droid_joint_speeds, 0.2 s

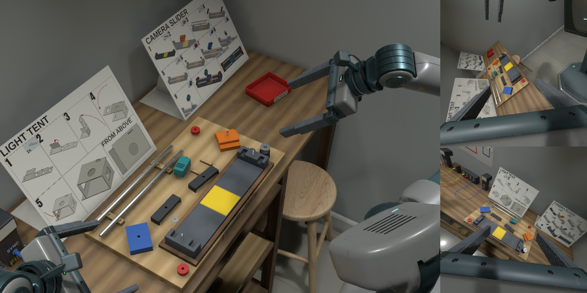R joints 77 119 -37 140 -76 66 12, 371 -478 1194, 75 3 -66, 24 -94 23, 128. L joints 72 28 -36 109 -74 89 -48, 534 16 1150, -9 -78 -62, -81 41 -41, 128. Torso joints 649. Base. Camera 113 439 1983, 31 -65 -70, -90 -43 0

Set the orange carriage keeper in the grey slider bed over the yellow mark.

[0.06, 0.05, -0.01, 0.01, 0.05, 0.00, -0.04, 0.00, 0.01, 0.01, 0.01, 0.07, 0.01, -0.01, 0.05, 0.00, 0.000, 0.110, 0.000, 0.00]
